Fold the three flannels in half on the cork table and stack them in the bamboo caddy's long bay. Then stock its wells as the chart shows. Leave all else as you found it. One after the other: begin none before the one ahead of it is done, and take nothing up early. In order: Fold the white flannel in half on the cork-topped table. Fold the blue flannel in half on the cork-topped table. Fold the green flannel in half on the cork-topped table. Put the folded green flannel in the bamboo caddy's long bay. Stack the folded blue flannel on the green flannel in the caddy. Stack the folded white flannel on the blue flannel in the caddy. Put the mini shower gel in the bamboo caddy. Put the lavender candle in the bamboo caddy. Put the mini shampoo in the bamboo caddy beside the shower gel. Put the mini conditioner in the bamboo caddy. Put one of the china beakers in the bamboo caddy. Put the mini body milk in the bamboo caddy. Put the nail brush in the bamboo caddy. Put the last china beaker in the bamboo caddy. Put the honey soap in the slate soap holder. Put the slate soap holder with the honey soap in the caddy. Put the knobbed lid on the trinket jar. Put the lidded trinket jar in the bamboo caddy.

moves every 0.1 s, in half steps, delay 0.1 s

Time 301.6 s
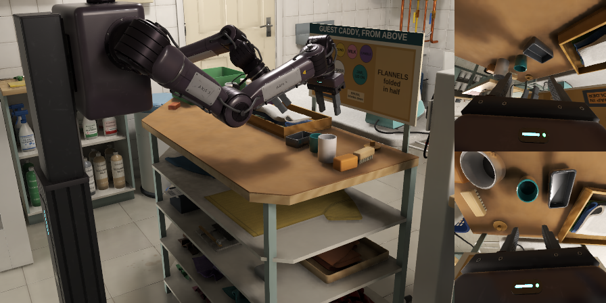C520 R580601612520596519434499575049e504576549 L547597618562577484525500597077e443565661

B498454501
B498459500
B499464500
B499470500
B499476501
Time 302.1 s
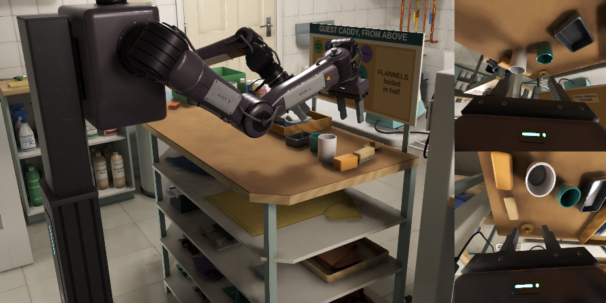C520 R590601594520596519434499575049e512576533 L557597599562577484525500597077e451565645

B499482501
B500489500
hold
hold
hold
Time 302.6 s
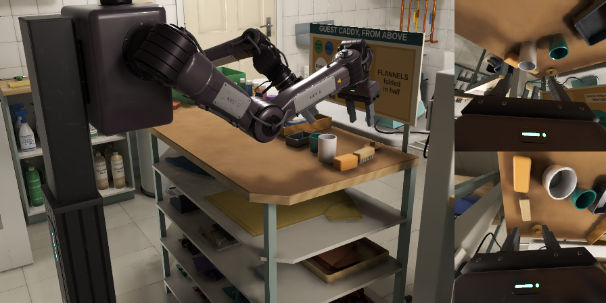C520 R594601586520596519434499575049e516576526 L561597591562577484525500597077e455565637

hold
hold
hold
R498504496 L500502496
R498512494498500502500 L504508494
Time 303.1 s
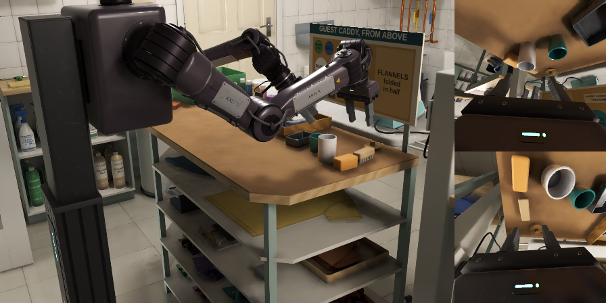C520 R594601587520596519433500575049e516576526 L561597592562577484525500597077e455565638

R500524490496500506500 L510518490
R503532486494502508500 L515526485500502500500
R503542484492502508500 L519534481
R503544486494500506500 L521536481500502500500
R502542490496500504500 L521536485
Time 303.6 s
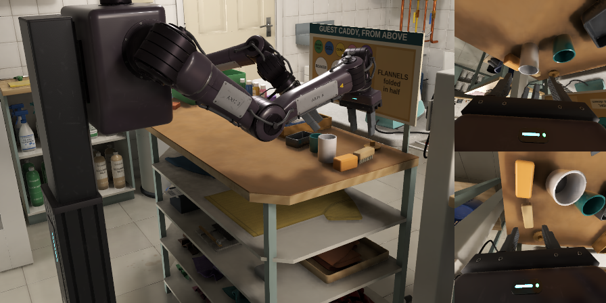C520 R595610584515598513434500575049e518576524 L565604589562577484526500597077e457568634

R502540494 L519536487
R500534498498500502500 L516532493
R500530502 L514528495
R502522502 L510522496
R500518500 L508518496
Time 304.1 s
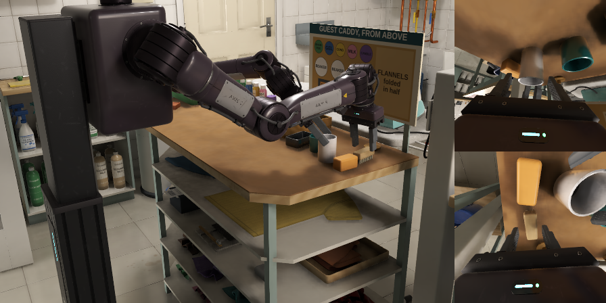C520 R596619584513599511434500575049e520575522 L570613586562577483526500596077e459569630

R498512500 L506512496
R496508500 L502508498
R496504500 L500504498
R496502500
R498500500 L498500500
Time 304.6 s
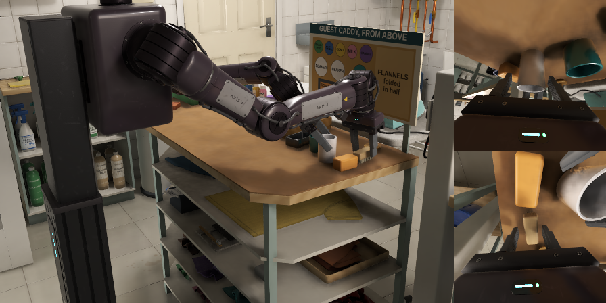C520 R597623584513599511434500575049e520575522 L573616585562577483526500596077e460570629

hold
hold
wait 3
R494498500
hold
hold
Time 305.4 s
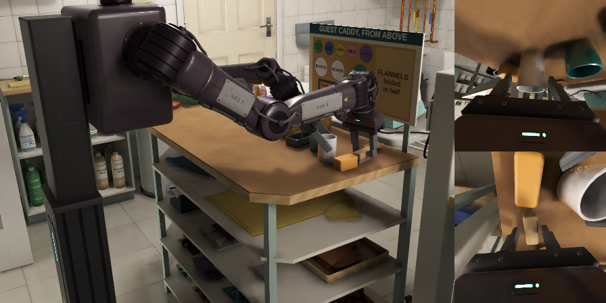C520 R597624584513599511434500575049e520575522 L573617586562577483526500596077e460570629

hold
R494496502500500500497 L498498500500500500497
L498498502
hold
R496498500 L498498500500500500497
R496498500500500500497 L498498500500500500497
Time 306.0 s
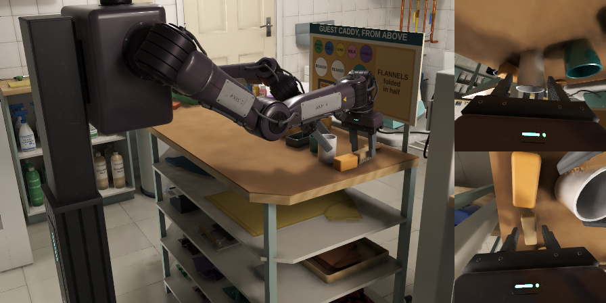C520 R596623585513599511434500575046e520575522 L573617586562577483526500596073e460570629

R496498498500500500497
R496498498500500498497 L498498500500500500497
R496498498500500498497
R498498498500500500497 L498498498500500498497
R498498498500500500497
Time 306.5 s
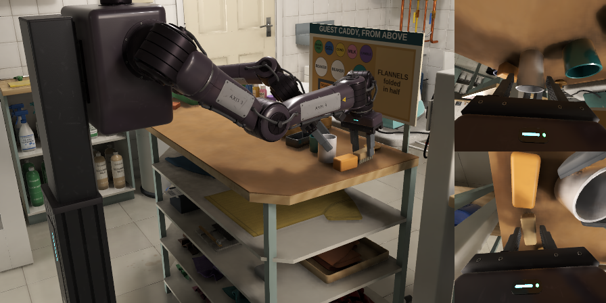C520 R596623585513598511434500575038e520576522 L573617586562577483526500596065e460570629

R496498500502500500497 L496498500500500500497
R496498500500500500497
R496496500500500500497 L498498500500500500497
R498496498500500500497
R496498498500500500497 L498498500500500500497
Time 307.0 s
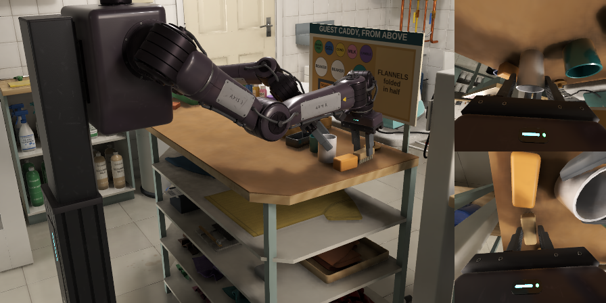C520 R596623585513598512434500575031e520575522 L573617586562577483526500596059e460570629

R496498498500500500497
R496500500500500500497 L498498500500500500497
R496498500500500500497
R496498500500500500497 L498498498500500500497
R498498498500500500497
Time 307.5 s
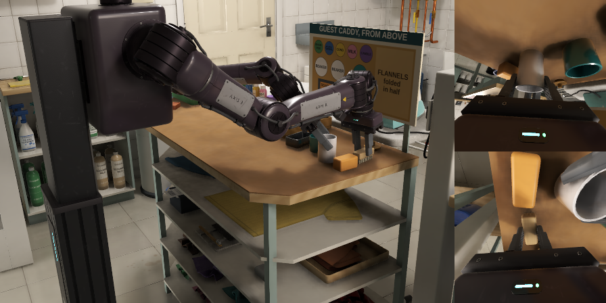C520 R596623585513599511434500576028e520575522 L573617586562577483526500596054e460570629

hold
R498498498500500500497
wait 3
Re494502506
hold
Re490504510
hold
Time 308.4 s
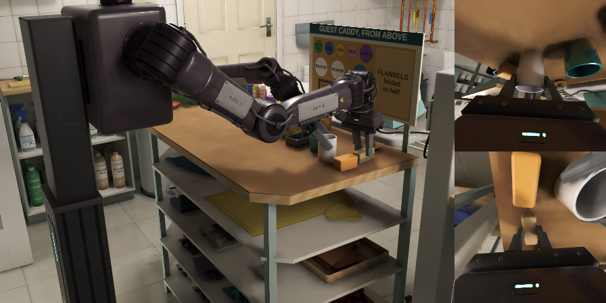C520 R596623585513599511434500575027e518577523 L573617586562577483526500596054e460570629

Re493498512
hold
Re495490516
hold
Re499482520
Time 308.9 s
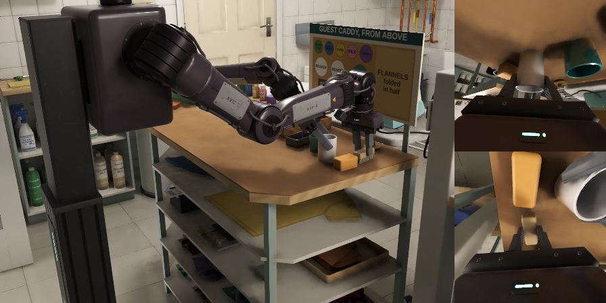C520 R596623585513599512434500575027e515578526 L573617586562577483526500596054e460570629

Re501478522
Re503478522
L496496500
R496494498 L496494500
R496490498 L498488500
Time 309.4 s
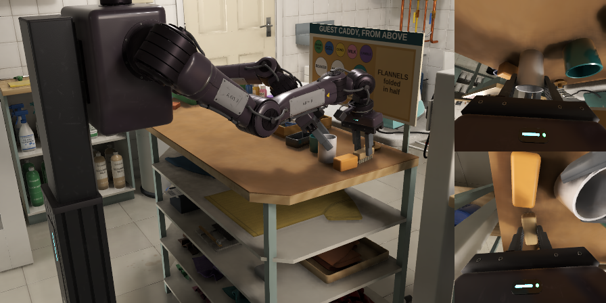C520 R596623585513599511434500575027e515575529 L573616586562577483526500596054e460570629

R496486498 L498482500
R498478498 L496476500
R496472496 L496470500
R494464496 L494462504
R494456496 L490456506
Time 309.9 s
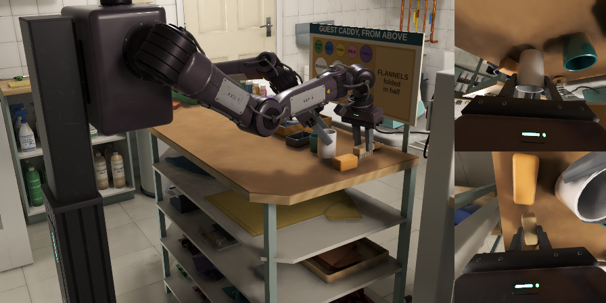C520 R596618585513599511434500575027e516575528 L572611586562577483526500596054e461568630

R494452496500496500500 L488454509e506478510
R490454496500492500500 L487450511
R490464498500486498500 L489452516500498500500
R490474498500480496500 L491458520500496500500
R488484497500474496500 L498466534500490500500
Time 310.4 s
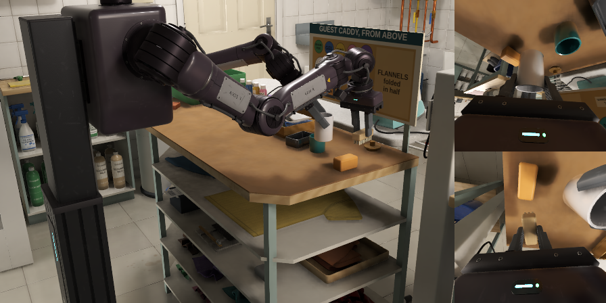C520 R594607584513598512428501570027e517575527 L570598590562577484525500597054e461564633

R486490499498470498500 L502476546500486500500
R488492501498468498500 L505482558500482500500
R488492501500468496500 L507484564500478500500
R486494499500468496500 L507486566500476500500
R486492499500468496500 L507488566502476500500
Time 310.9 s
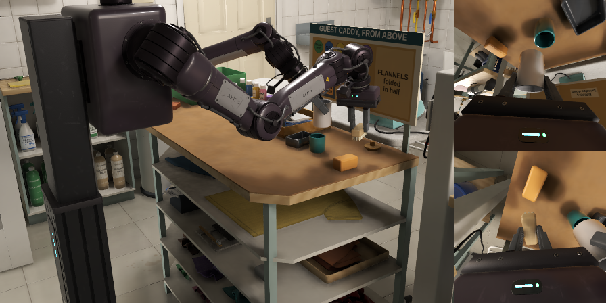C520 R592605585512598515411504546027e515578526 L572593605564577494509500600054e460561636

R488490499500468496500 L507488564502478500500
R488492499500468496500 L507486562500478498500
R488492499500468498500 L507488558500480498500
R486492499498466498500 L506490550500482500500
R486492499498468496500 L502492536500486500500
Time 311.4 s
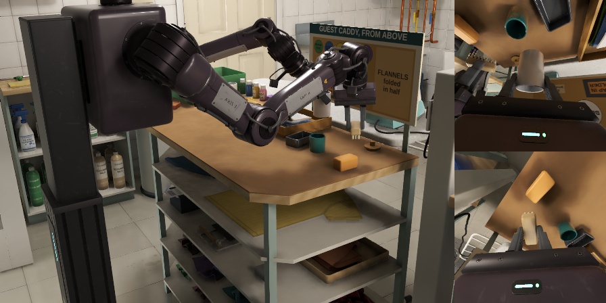C520 R589603585510598519402507516027e513580526 L574590622564577507489500599054e460558637

R488494499500468496500 L501492520500492500500
R488492499500468496500 L500494508
R488492499500468496500
R486492499500468496500
R486492499500468496500 L496498498
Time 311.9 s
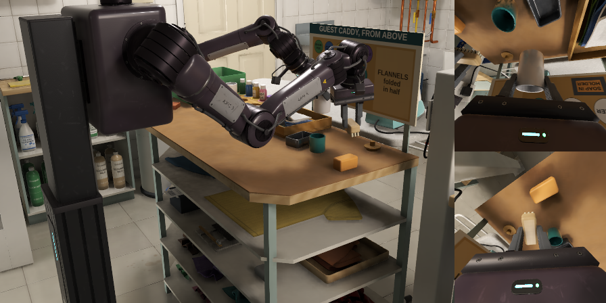C520 R586602585507598521402510485027e511581527 L575589627563577510483500599054e461557637

R488492499498468496500
R488492499498468498500
R488492499500472498500
R490494500500476496500
R492496498500482498500
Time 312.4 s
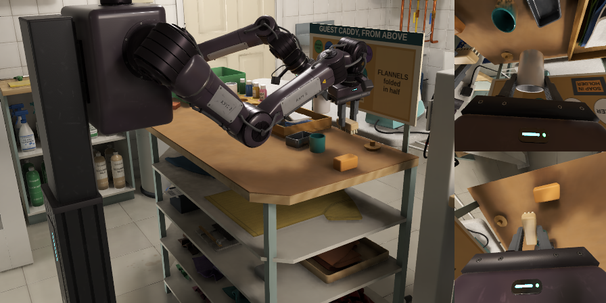C520 R583600586504598522410513458027e509581528 L575590627563577510484500599054e460557637

R494496498500488500500
R496496498
hold
R498498498500500498500
hold
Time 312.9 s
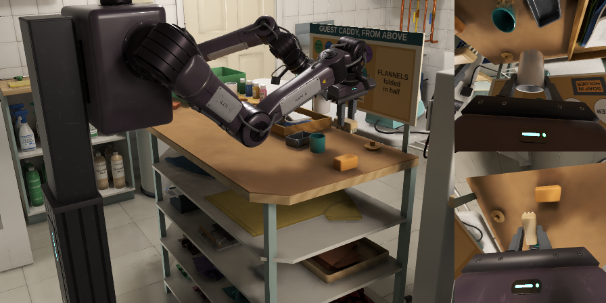C520 R582600586503598522414514451027e509581529 L575590627563577510484500599054e460557637

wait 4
R500498498
hold
hold
hold
B500502500
